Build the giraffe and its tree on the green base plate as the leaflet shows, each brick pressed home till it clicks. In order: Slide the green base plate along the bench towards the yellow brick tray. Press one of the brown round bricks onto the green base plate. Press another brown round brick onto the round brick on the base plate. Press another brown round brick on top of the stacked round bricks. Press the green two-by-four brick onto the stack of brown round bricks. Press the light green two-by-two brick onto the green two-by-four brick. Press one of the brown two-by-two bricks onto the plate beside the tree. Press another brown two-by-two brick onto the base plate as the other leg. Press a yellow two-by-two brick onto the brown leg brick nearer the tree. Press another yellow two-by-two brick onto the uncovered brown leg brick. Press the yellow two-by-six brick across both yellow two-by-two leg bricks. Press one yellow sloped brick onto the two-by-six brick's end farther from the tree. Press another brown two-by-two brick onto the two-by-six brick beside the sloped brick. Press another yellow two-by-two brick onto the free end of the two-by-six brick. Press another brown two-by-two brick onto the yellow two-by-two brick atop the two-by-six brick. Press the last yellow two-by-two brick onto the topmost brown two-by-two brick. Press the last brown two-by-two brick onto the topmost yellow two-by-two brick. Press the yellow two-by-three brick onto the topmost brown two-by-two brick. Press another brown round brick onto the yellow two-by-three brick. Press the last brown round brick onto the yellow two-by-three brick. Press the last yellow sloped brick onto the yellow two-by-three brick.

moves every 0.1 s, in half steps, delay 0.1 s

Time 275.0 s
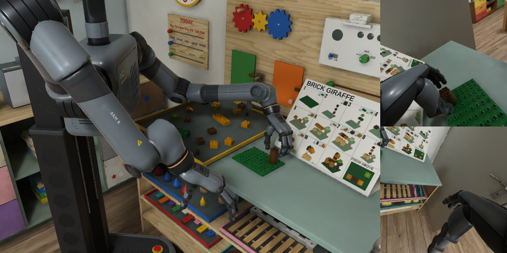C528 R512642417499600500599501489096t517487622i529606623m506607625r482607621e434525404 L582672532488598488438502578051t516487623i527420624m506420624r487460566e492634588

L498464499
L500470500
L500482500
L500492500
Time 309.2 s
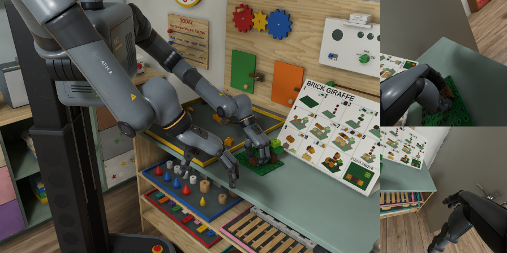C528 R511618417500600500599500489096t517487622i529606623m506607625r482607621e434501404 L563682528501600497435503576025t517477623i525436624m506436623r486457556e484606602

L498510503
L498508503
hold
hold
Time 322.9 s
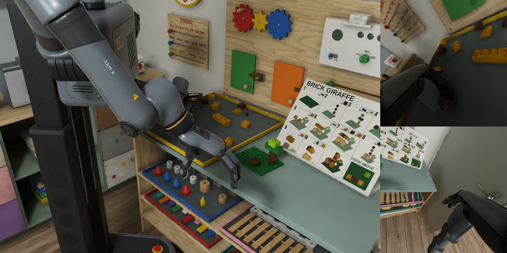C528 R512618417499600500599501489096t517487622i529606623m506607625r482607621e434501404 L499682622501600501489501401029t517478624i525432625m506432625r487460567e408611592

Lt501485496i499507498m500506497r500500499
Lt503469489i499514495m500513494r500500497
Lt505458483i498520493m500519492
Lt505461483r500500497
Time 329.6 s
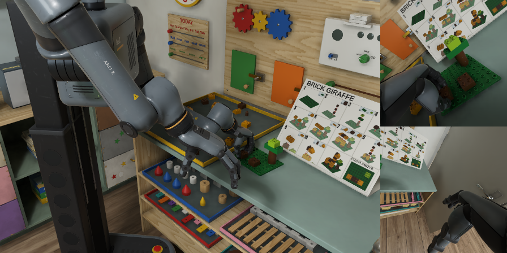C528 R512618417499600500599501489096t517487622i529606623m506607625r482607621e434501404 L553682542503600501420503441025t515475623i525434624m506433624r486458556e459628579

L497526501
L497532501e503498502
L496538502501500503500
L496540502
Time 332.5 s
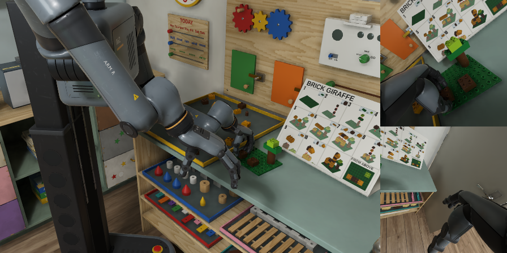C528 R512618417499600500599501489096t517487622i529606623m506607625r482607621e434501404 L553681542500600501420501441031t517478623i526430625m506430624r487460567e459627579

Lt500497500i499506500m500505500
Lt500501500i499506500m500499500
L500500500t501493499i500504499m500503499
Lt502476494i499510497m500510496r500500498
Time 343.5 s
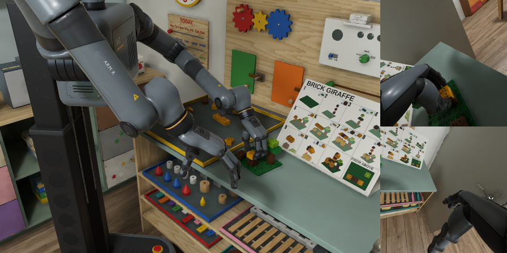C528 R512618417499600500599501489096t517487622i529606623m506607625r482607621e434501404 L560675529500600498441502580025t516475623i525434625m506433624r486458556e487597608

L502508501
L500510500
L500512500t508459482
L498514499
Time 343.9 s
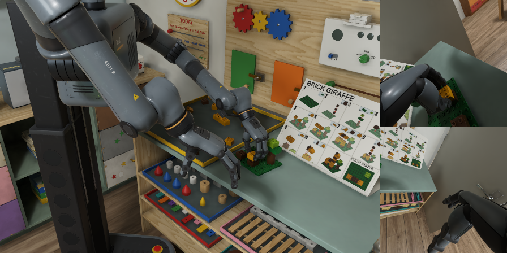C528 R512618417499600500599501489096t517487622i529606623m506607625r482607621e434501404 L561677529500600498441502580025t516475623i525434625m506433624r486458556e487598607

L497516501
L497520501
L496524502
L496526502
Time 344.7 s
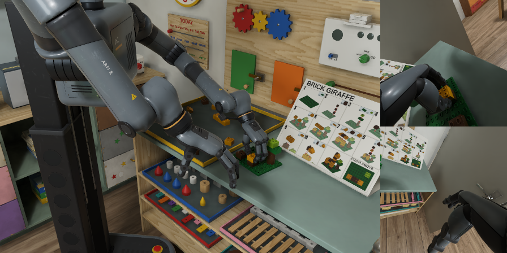C528 R511618417500600500599500489096t517487622i529606623m506607625r482607621e434501404 L561679528502600497441503580025t516476623i525435625m506434624r486458556e487599606

L495516504
L497510505
L498504503
hold
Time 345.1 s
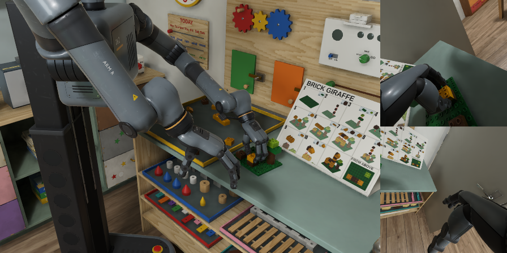C528 R512618417499600500599501489096t517487622i529606623m506607625r482607621e434501404 L561679528501600497441502580025t516476623i525435625m506434624r486458556e487599607

hold
L498500503t504468489i499517495m500514495
L499498502t501488498i500506499m500505499
Lt500501500i500499500m500500499
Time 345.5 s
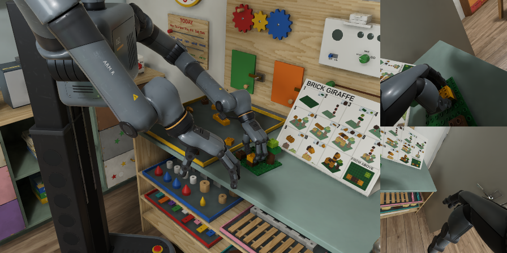C528 R512618417499600500599501489096t517487622i529606623m506607625r482607621e434501404 L561679529500600498441502580026t516477623i525435625m506434624r486458556e487599607

L500498500t500501500m500499500
Lt500501500i500498500m500498500
Lt500501500i500498500m500498500
Lt501504500i501494500m500494500r500501502
Lt501509499i501489500m500489500r500501505
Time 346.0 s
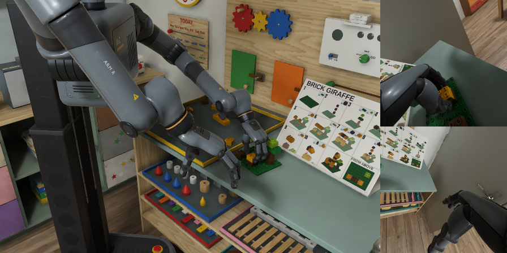C528 R512618417499600500599501489096t517487622i529606623m506607625r482607621e434501404 L561678529500600498441502580032t515480624i525432625m506431624r486458556e486599607

L500500500i501489500r500501505
Lt501505500m500493500r500501505
Lt501501500r500501505
Lr500501505
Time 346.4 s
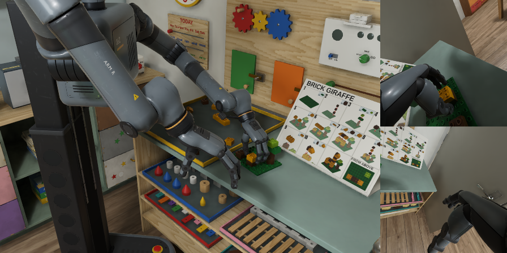C528 R512618417499600500599501489096t517487622i529606623m506607625r482607621e434501404 L561678529500600498441502580051t516488623i526421625m506421624r487459562e487599607

Lt500499500
hold
Lr500500501
hold
L500486500
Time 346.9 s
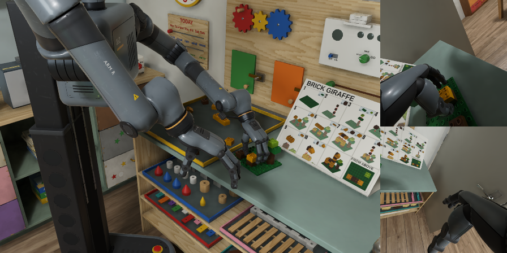C528 R512618417499600500599501489096t517487622i529606623m506607625r482607621e434501404 L561678529500600498441502580050t517487623i527421625m506420624r487460566e487599607

L499470502500498500500
L492458509501482503500
L482454517501460503500
L478456524500444500500
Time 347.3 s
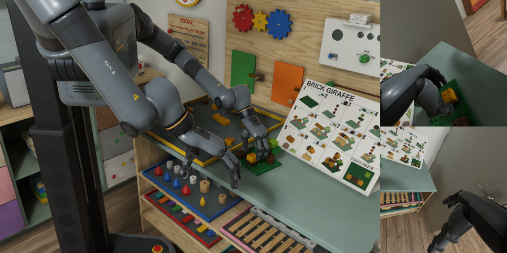C528 R512618417499600500599501489096t517487622i529606623m506607625r482607621e434501404 L560672530499600498433501575050t517487623i527420625m506420624r487460567e482599610

L474460529500438500500
L475468531500434500500
L475474534500432500500e443534492
L476482537502434501500
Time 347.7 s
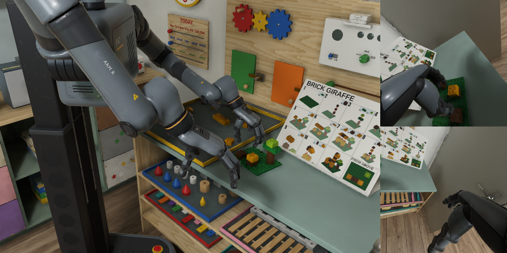C528 R512618417499600500599501489096t517487622i529606623m506607625r482607621e434501404 L554664536500600498407501537050t517487623i527420625m506420624r487460567e468606611

L478488541502436501500
L479502546502436501500
L480512553502436501500
L479522558502434501500
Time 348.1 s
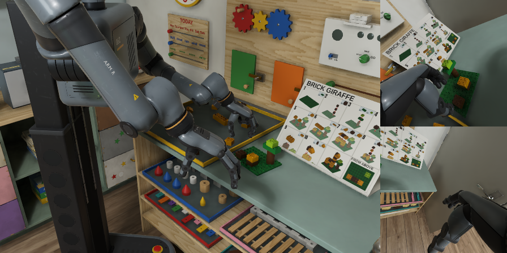C528 R512618417499600500599501489096t517487622i529606623m506607625r482607621e434501404 L550662546501600498401501490050t517487623i527420625m506420624r487460567e458613606

L481528559500434500500e469528470
L483530558500434500500e476526468
L485530557502434501500e483526463
L487528549502440501500e489526462
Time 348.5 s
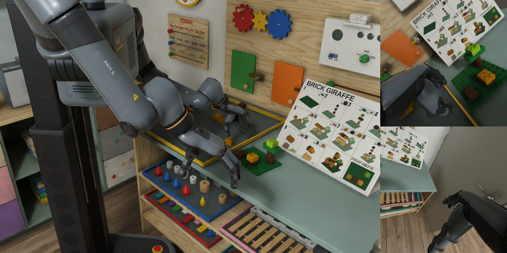C528 R512618417499600500599501489096t517487622i529606623m506607625r482607621e434501404 L546667558502600498417500444050t517487623i527420625m506420624r487460567e452618600

L488528540500446500500e494522465
L491526532500456500500
L493526526502466501500
L496524517502478501500
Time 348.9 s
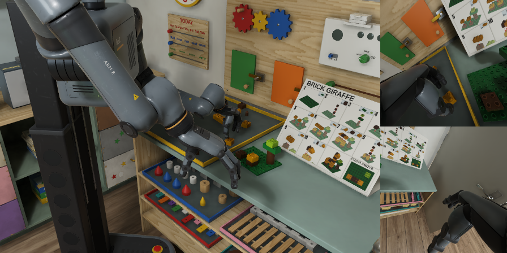C528 R512618417499600500599501489096t517487622i529606623m506607625r482607621e434501404 L544673567502600499443501418050t517487623i527420625m506420624r487460567e451622593

L498520511500488500500
L499512504
hold
hold
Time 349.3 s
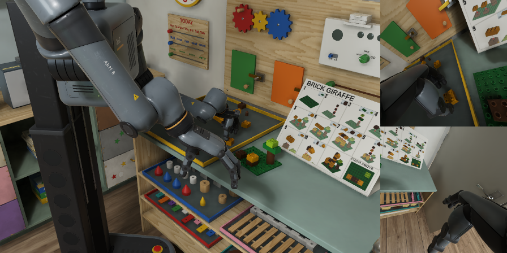C528 R512618417499600500599501489096t517487622i529606623m506607625r482607621e434501404 L543676569502600499450501414050t517487623i527420625m506420624r487460567e451623592

hold
hold
L498512499502500501500t500495500i500505500m500504500
L497522498502502501500m500505500
L497526498t500495500i499505500
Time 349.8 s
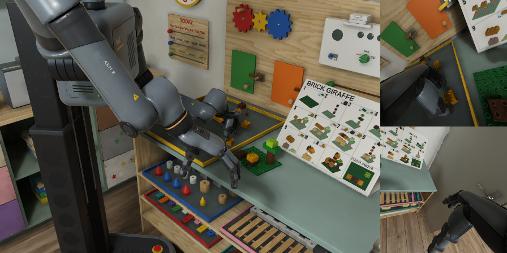C528 R512618417499600500599501489096t517487622i529606623m506607625r482607621e434501404 L543678568501600500449501414047t517485623i526423625m506422624r487460567e451623591

L498524499t500496500i499506500m500505500
L500518500t500496500i499506500m500505500
L500512500i499506499m500505500
Lt500496500i499506499m500505500
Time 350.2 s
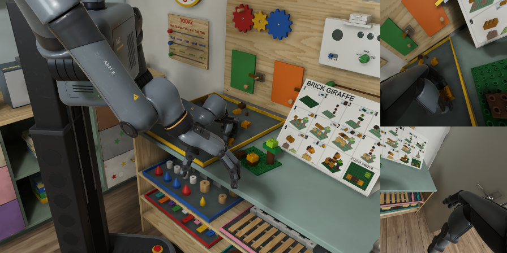C528 R512618417499600500599501489096t517487622i529606623m506607625r482607621e434501404 L543682568502600500449501414035t517480623i526430625m506428624r487460567e451624591

Li499506500m500505500
Lt500496500i500504500m500505500
Lt500501500i500498500m500505500
Lt501492499i500504499m500503499
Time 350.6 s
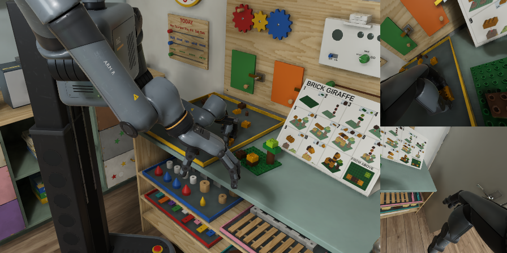C528 R512618417499600500599501489096t517487622i529606623m506607625r482607621e434501404 L543683568502600500449501414029t517479624i525434625m506433625r487460567e451624591

Lt502476494i499512497m500509496r500500498
Lt504461486i498520494m500516493r500500497
Lt505459482i498521492m500518491
Lt505458482i498522491m500520491r500500497
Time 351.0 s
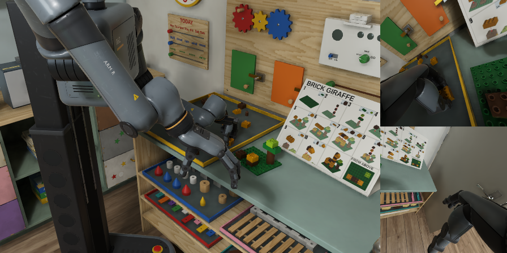C528 R512618417499600500599501489096t517487622i529606623m506607625r482607621e434501404 L543683568502600500449501414026t516476623i525435625m506434624r487460565e451624591

Lr500500497
Li498523492
Lr500500497
L500498500
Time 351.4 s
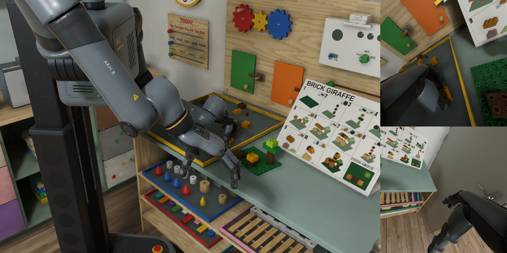C528 R512618417499600500599501489096t517487622i529606623m506607625r482607621e434501404 L543683568502600500449501414025t515476623i525435625m506434624r487460561e451624591

L500486500
L501472498500502500500t507459482i498523491r500499497
L502456489500508500500e504494512
L505444477500514500500e507494514
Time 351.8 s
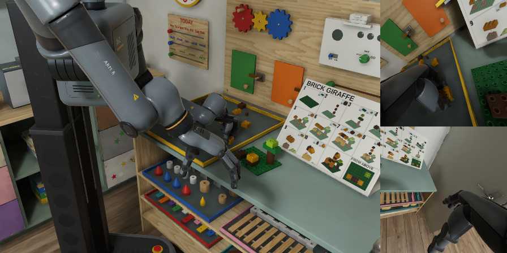C528 R512618417499600500599501489096t517487622i529606623m506607625r482607621e434501404 L543679568502600500448501415025t516476623i525435625m506434624r487459558e451623592

L513442451501526498500e519496508
L521452428501534498500r500498499e531500496
L529468419500532500500e543502485
L534484422500526500500
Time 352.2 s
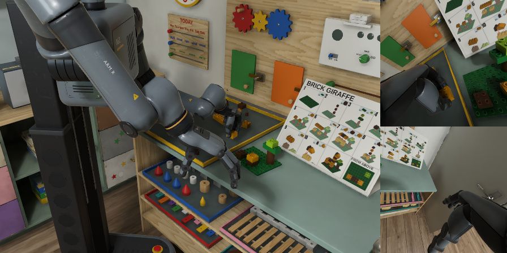C528 R512618417499600500599501489096t517487622i529606623m506607625r482607621e434501404 L546668556503600500432502427025t516476623i525435625m506434624r487458557e457623592

L531500434500524500500
L524512449500524500500
L514526471498516499500
L506536487498508499500
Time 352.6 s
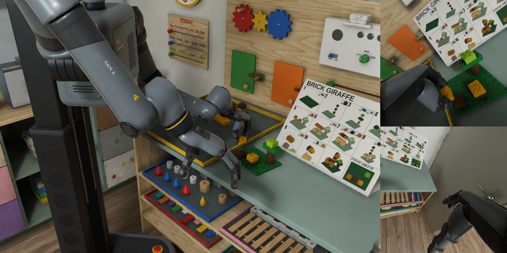C528 R512618417499600500599501489096t517487622i529606623m506607625r482607621e434501404 L552668543502600500420502440025t516476623i525435625m506434624r486457556e463623588

L502532497
L500520500
L499510502
hold
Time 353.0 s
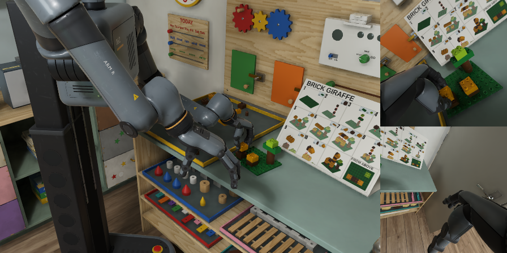C528 R512618417499600500599501489096t517487622i529606623m506607625r482607621e434501404 L553674543502600500419502441025t516476623i525435625m506434624r486457556e463624587

hold
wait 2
L498502499
L496504499
L496506499
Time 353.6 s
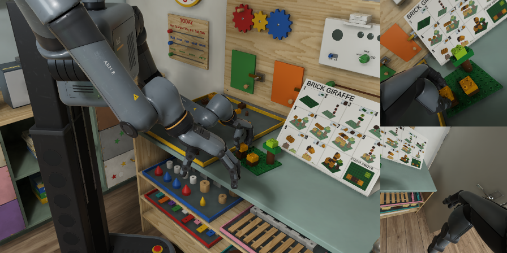C528 R512618417499600500599501489096t517487622i529606623m506607625r482607621e434501404 L552675542503600500419502441025t516476623i525435625m506434624r486457556e462624587

L499508502
L500510500
L500512500
L500514500
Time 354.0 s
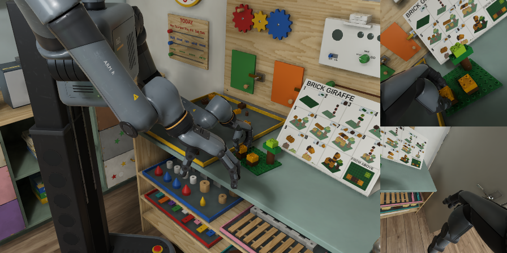C528 R512618417499600500599501489096t517487622i529606623m506607625r482607621e434501404 L552677542503600500419502441025t516476623i525435625m506434624r486457556e462624587

L500514500
L497518501
L497524501e502498504
L497526501
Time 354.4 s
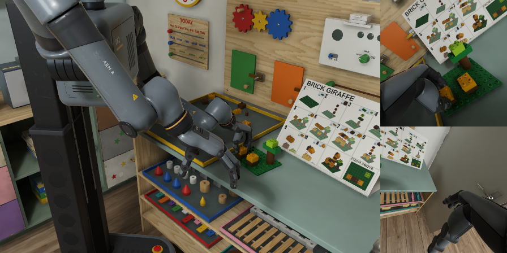C528 R512618417499600500599501489096t517487622i529606623m506607625r482607621e434501404 L552678543503600500419503441025t516476623i525435625m506434624r486457556e462624587

L497532501
hold
hold
L497524501
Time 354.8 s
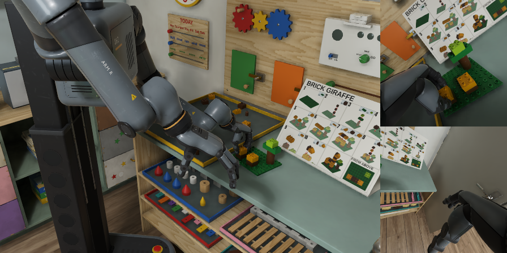C528 R511618417500600500599500489096t517487622i529606623m506607625r482607621e434501404 L552679543504600500419503441025t516476623i525435625m506434624r486457556e463624587

L497516501
L497510501
L497504501
hold
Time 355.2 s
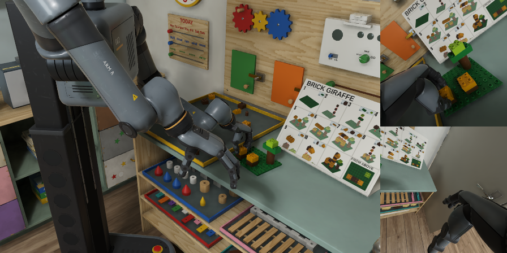C528 R512618417499600500599501489096t517487622i529606623m506607625r482607621e434501404 L552678543503600500419502441025t516476623i525435625m506434624r486457556e462624588

L498504499
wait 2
L498502499t502478494i499511497m500510497
L498500499t500499500i500501500m500501500
Lt500501500i500499500m500499500
Lt500501500i500499500m500499500
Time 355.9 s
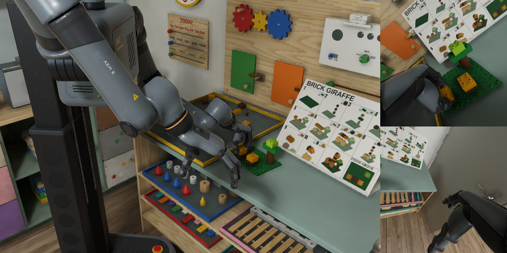C528 R512618417499600500599501489096t517487622i529606623m506607625r482607621e434501404 L552678542503600500419502441028t516478624i525435625m506433625r486457556e462624587

L500500500t500501500i500498500m500498500
Lt500502500i500498500m500497500
Lt501506499i501490499m500491499r500501504
Lt501510500i501487500m500488500r500503506
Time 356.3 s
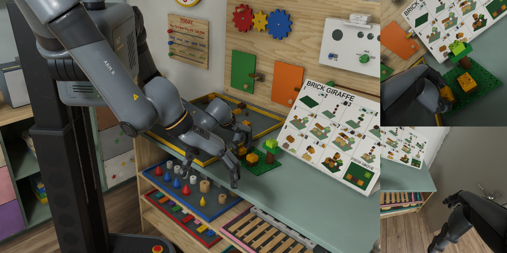C528 R512618417499600500599501489096t517487622i529606623m506607625r482607621e434501404 L552678542503600500419502441035t516481624i526431625m506429624r486457557e462624587

Lt501507500i501489500m500491500r500503507
Lt500503500r500501506
Li500499500r500500504
Lt500499500r500500503
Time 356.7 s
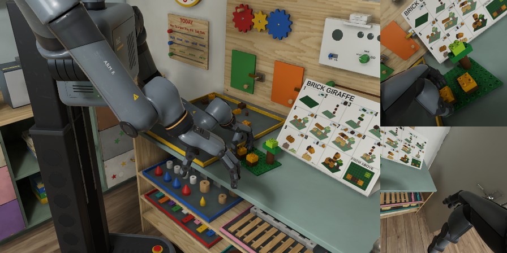C528 R512618417499600500599501489096t517487622i529606623m506607625r482607621e434501404 L552678542503600500419502441051t516487623i527420625m506420624r487460565e462624587

hold
hold
L499484502
L498468506
L497458527500506500500
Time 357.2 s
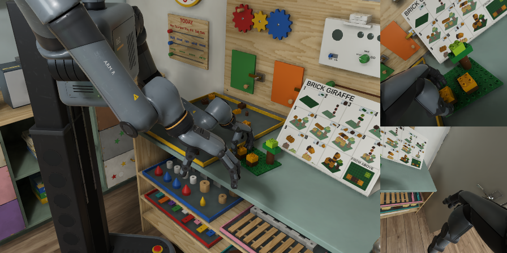C528 R512618417499600500599501489096t517487622i529606623m506607625r482607621e434501404 L552676543503600500419502441050t516487624i527420625m506420624r487460566e462623588

L493458555500514500500
L486468591500518500500e462460580
L480480618502516501500e447446592
L475488630502512501500e440438585
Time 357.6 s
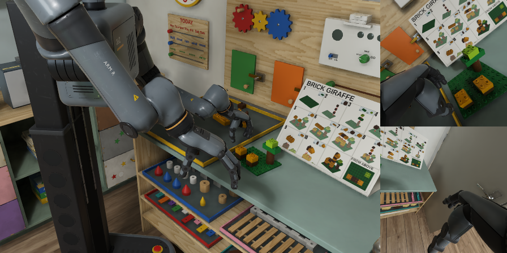C528 R512618417499600500599501489096t517487622i529606623m506607625r482607621e434501404 L550668557502600500414502449050t516487624i527420625m506420624r487460566e454616603

L474494628499508502500e438434574
L474498628e441434562
L475502630502500501500e446436551
L477504631502496501500e452440540
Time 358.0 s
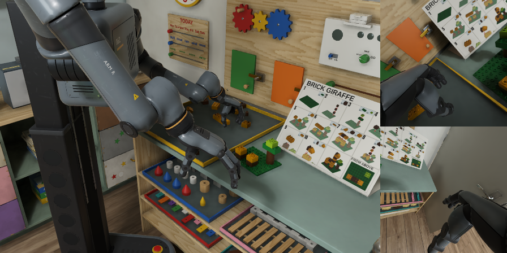C528 R512618417499600500599501489096t517487622i529606623m506607625r482607621e434501404 L544667585501600499411501454050t516487624i527420625m506420624r487460566e441602617

L478508629502494501500e460446532
L481512617502492501500e470460521
L485518600500490500500e479476510
L490526574500492500500
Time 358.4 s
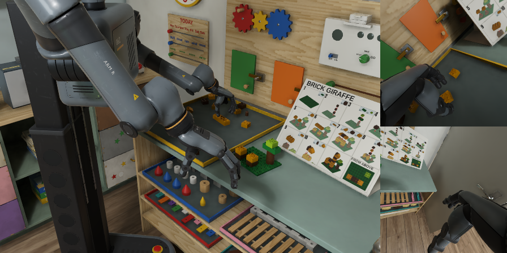C528 R512618417499600500599501489096t517487622i529606623m506607625r482607621e434501404 L540669611501600500413500450050t516487624i527420625m506420624r487460566e435592622

L492532552502494501500
L494530527
L498522511
L500512500
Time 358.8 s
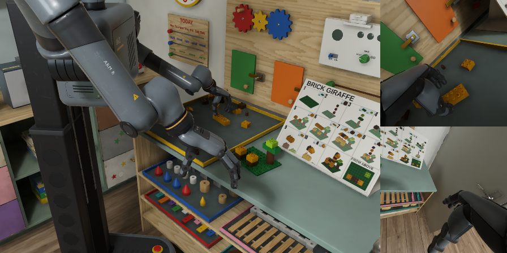C528 R512618417499600500599501489096t517487622i529606623m506607625r482607621e434501404 L538675621500600500415500447050t516487624i527420625m506420624r487460566e434594621

hold
hold
hold
hold
L500510500501502498500t500495500i500505500m500505500
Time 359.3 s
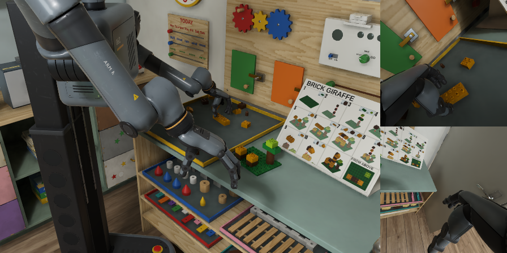C528 R512618417499600500599501489096t517487622i529606623m506607625r482607621e434501404 L538676621500600500415500447050t516487624i527420625m506420624r487460566e435594621

L500522500
L500526500498502499500t500495500i499505500m500505500
L500524500t500496500i499506500m500505500
L500518500500502500500t500496500i499506500m500505500
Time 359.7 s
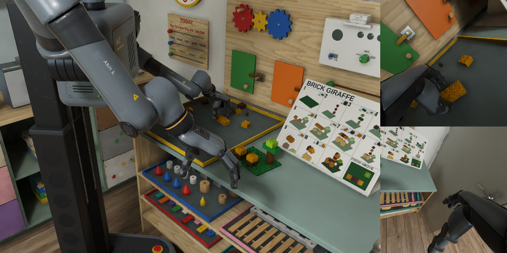C528 R512618417499600500599501489096t517487622i529606623m506607625r482607621e434501404 L539681621501600500414501448039t517481624i526426625m506426624r487460566e435597619

L500512500t500496500i499506500m500505500
Lt500496500i499506500m500505500
Lt500496500i499506500m500505500
Lt500499500i499507499m500505500
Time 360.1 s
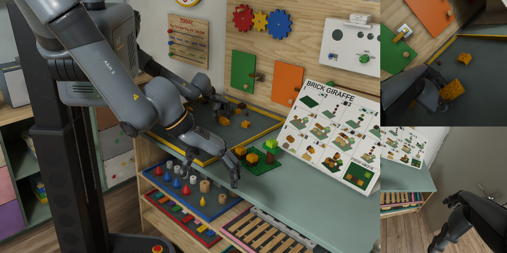C528 R512618417499600500599501489096t517487622i529606623m506607625r482607621e434501404 L539683621501600500414501449030t516478624i525433625m506432625r487460566e435598619

Li500503499m500501500
Lt502483496i499508497m500506497r500500499
Lt504466489i499515495m500512495r500500497
Lt505457482i498520493m500517492
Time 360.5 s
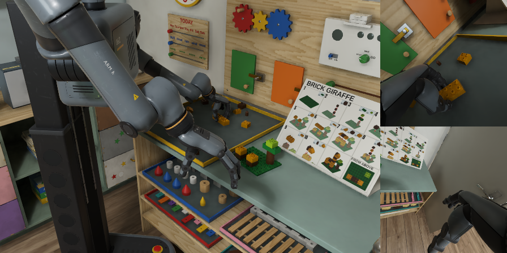C528 R512618417499600500599501489096t517487622i529606623m506607625r482607621e434501404 L539683621501600500414501449026t517477623i525435625m506434624r487460565e435598619

Li498521492m500517492r500500497
Li498523492m500519492r500500497
Lt506460483
Lr500500497
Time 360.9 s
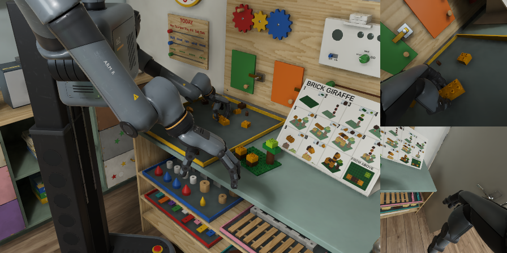C528 R512618417499600500599501489096t517487622i529606623m506607625r482607621e434501404 L539683621501600500414501449025t516475623i525434625m506433624r487460562e435598619

hold
L500496500i498523491r500500497
L500482500
L502466497
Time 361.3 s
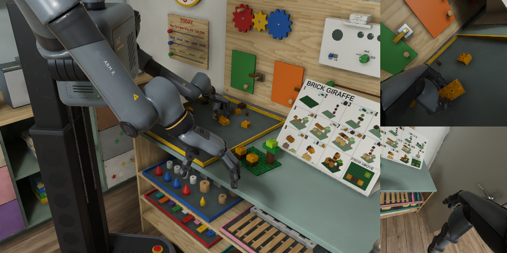C528 R512618417499600500599501489096t517487622i529606623m506607625r482607621e434501404 L538681621501600500414501449025t516475623i525434625m506433624r487460559e435597619

L505448482500498500500r500499499e499474516
L508440462500496500500e503478514
L516442427500492500500e513502502
L526448398500490500500r500499499e530528486
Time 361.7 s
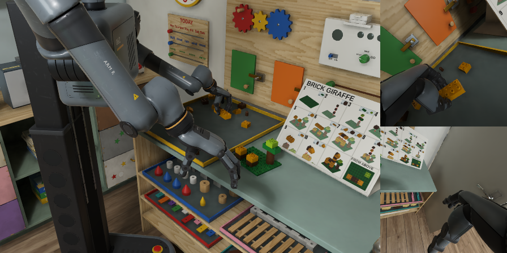C528 R512618417499600500599501489096t517487622i529606623m506607625r482607621e434501404 L540670613501600500416501446025t516475623i525434625m506433624r487459558e435594621

L531458379500490500500e544546476
L532466370499492502500e557556468
L533476369499494502500e565560459
L532482370498496499500e570556450
